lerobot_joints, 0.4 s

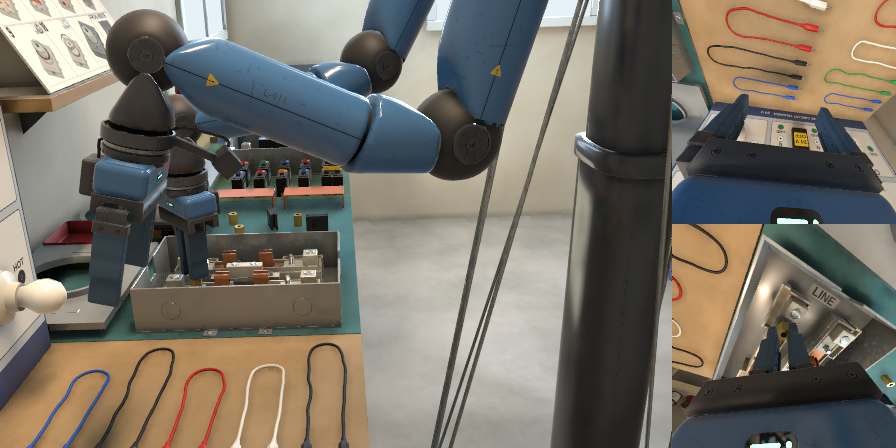R joints -27 24 63 0 -87 168, 521 8 74, 0 0 -100, 63 -78 0, 16. L joints 11 10 106 0 -101 -11, 526 305 203, 24 5 -97, -1 100 5, 94. Torso joints 845. Base. Camera 303 925 475, 0 -94 -35, -100 1 -3
{"right_j1.pos": -27.0, "right_j2.pos": 23.9, "right_j3.pos": 63.0, "right_j4.pos": -0.2, "right_j5.pos": -87.1, "right_j6.pos": 168.0, "right_grip.pos": 17, "left_j1.pos": 11.4, "left_j2.pos": 9.5, "left_j3.pos": 105.7, "left_j4.pos": 0.0, "left_j5.pos": -101.0, "left_j6.pos": -11.3, "left_grip.pos": 100, "t1.pos": 845.0, "forward.pos": 0.0, "left.pos": 0.0, "turn_left.pos": 0.0}

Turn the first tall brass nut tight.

{"right_j1.pos": -27.1, "right_j2.pos": 24.0, "right_j3.pos": 62.9, "right_j4.pos": -0.2, "right_j5.pos": -87.2, "right_j6.pos": 168.0, "right_grip.pos": 33, "left_j1.pos": 11.4, "left_j2.pos": 9.5, "left_j3.pos": 105.7, "left_j4.pos": 0.0, "left_j5.pos": -101.0, "left_j6.pos": -11.3, "left_grip.pos": 100, "t1.pos": 845.0, "forward.pos": 0.0, "left.pos": -0.2, "turn_left.pos": 0.0}
